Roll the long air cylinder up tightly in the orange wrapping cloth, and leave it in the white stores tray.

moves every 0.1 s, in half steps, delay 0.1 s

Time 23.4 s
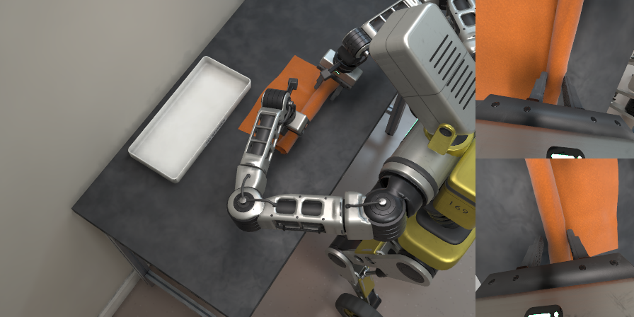C564 R543863479463593496423471556046e623806520 L521862448530595510580481443030e489810371

R497500500518498524500 L500504503476502463500
R498500501506500508460 L501504502488500484514
R500502503501500502460 L502504499495500494511
R501504502500500500490
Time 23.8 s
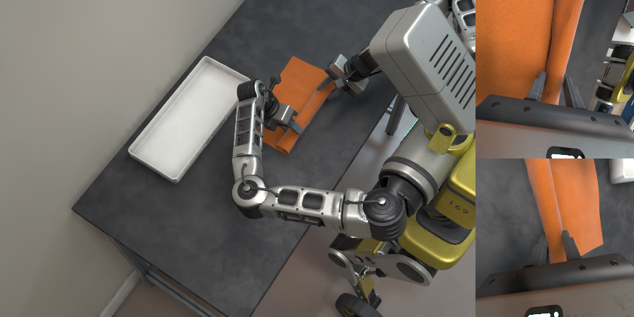C564 R543863479447585505429453552030e629808520 L520863449552585495572453448042e492813380

R501504502499500498490 L500502500
R500504503496500491490 L500500500506500508514
R496504505482502471500e474498499 L498498501523500532500
R496502505468502452500 L495494504540500555507
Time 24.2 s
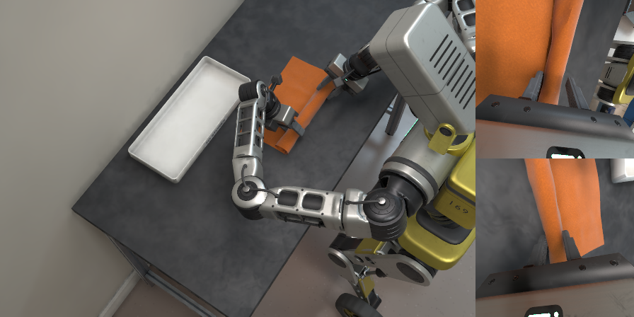C564 R543863479451587503427457553030e628808520 L520863449547588498574460447055e491813379

R498502504459500440500 L495498504545500566500
R498504504454498437500 L495498504548500569500
R497504502453498435500 L496500505546502563493
R497506500454498437500 L498504504541502554500e500506483
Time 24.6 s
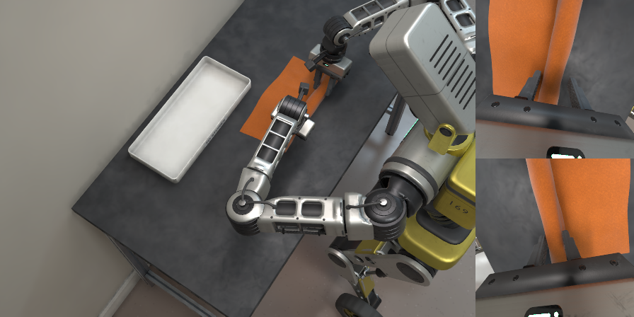C564 R541862481498595470420517558030e612807517 L519863449494593535578526443045e488808367

R498504497462498451500 L498504504530500538500
R499504496477500472500 L498500504515500517500
R500502497491500487515 L498500501504500505460
R502502499496498495511 L498500501500500503460
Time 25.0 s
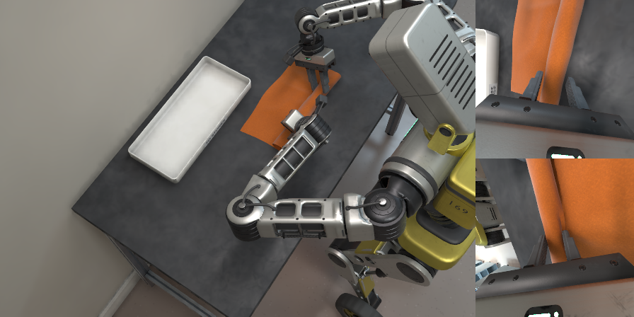C564 R541863481521586453428546553033e601809513 L519863450479585548572547448031e488810366

L500502500498500501490
L500502500500500500490
R497500500511500515514 L497502500491500487490e500504497
R498496501529500541500 L494502502473500466500e500508500
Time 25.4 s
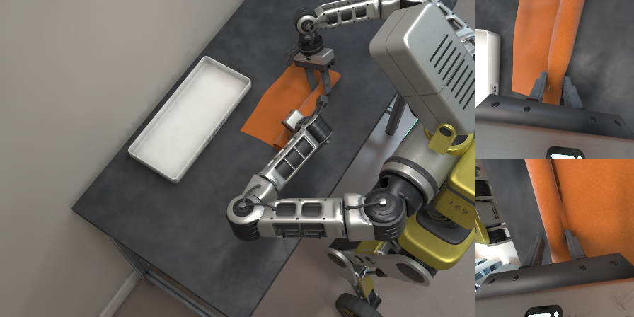C564 R541863481518588456426542553049e602809514 L519863450481587546573543447031e488810366

R498494504543500560504 L494500502461500449500
R496498505548500566500 L497500502458500442500
R495500504549500568493 L498502504454500437500
R496502501543498563500 L498502504456500436500
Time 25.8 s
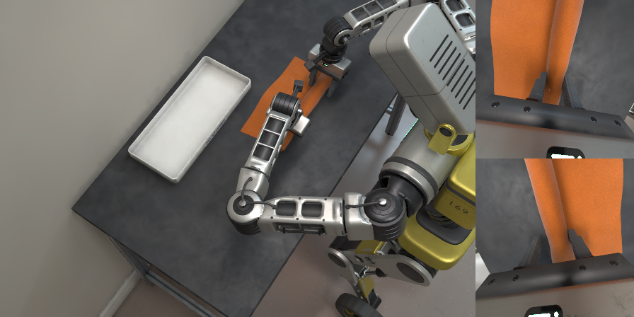C564 R540863482472595490421482558046e620806519 L518862451521596516581491442031e489810372

R496504501535498551500 L498504504459500440500
R496502501521500532500 L500504503471502459500
R497500500509500513500 L500502500485502479500
L500502500494500492500
